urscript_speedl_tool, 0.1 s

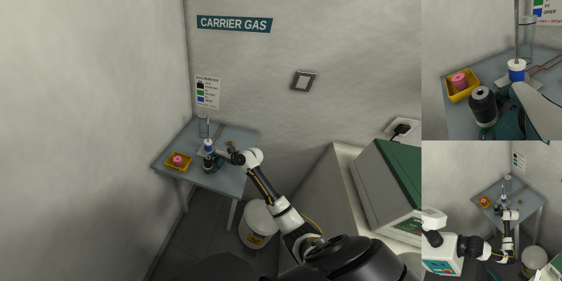R -3 594 468, -66 71 -25, -35 0 94, 38, tips 15 20 125, 24 73 125, 6 73 126, -10 40 66, -21 39 60. Base. Head -25 40. Camera 618, 1 67 74, 100 -1 0

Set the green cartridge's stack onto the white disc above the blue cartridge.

speedl(in_tool([0.000, 0.000, 0.000, 0.00, 0.00, 0.00]), a=5)
rq_move(199)
set_thumb([0.010, 0.095, -0.030])
set_index([-0.009, -0.034, -0.019])
set_middle([0.000, -0.044, -0.019])
set_ring([0.000, 0.000, -0.020])
set_little([0.010, -0.010, -0.010])
set_base([0.000, 0.000, 0.00])
set_head([0.00, 0.00])
